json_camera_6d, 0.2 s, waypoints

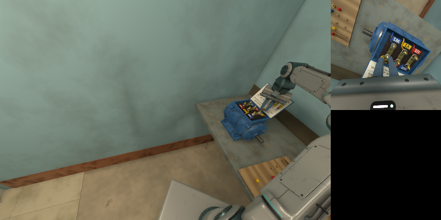R 545 -11 707, 0 69 73, -72 -50 47, 12. Base. Camera 748, 0 -69 -73
{"arm": {"position": [0.545, -0.011, 0.707], "rotation": [-0.690, 0.526, -0.497, -0.724, -0.501, 0.475], "gripper": 0.012}, "base": [0.000, 0.000, 0.000]}

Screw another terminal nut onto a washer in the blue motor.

{"arm": {"position": [0.546, -0.013, 0.715], "rotation": [-0.462, 0.644, -0.609, -0.887, -0.335, 0.319], "gripper": 0.000}, "base": [0.000, 0.000, 0.000]}
